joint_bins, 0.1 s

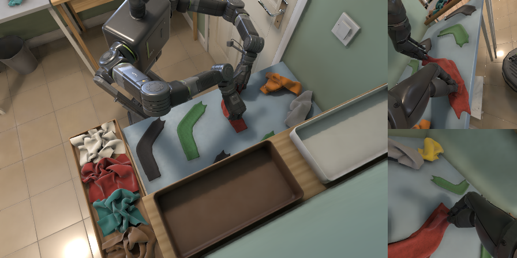R joints 121 22 -116 98 -112 81 -72, 581 -112 72, 6 -3 -100, 87 -49 7, 0, tips 15 40 126, 19 53 126, 4 50 127, -13 47 122, -28 49 109. L joints 79 32 -64 92 94 -74 -35, 506 53 26, 0 0 -100, -2 100 0, 0, tips 15 -43 125, 21 -49 125, 8 -50 127, -12 -47 122, -28 -49 109. Torso joints 190. Base. Camera 668 -619 1043, -21 34 -92, 88 47 -3

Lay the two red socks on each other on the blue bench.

128 127 128 128 128 128 128 0 128 128 128 128 128 128 128 128 128 128 128 128 128 128 128 129 129 129 128 129 126 128 0 128 128 128 128 128 128 128 128 128 128 128 128 128 128 128 128 128 128 128
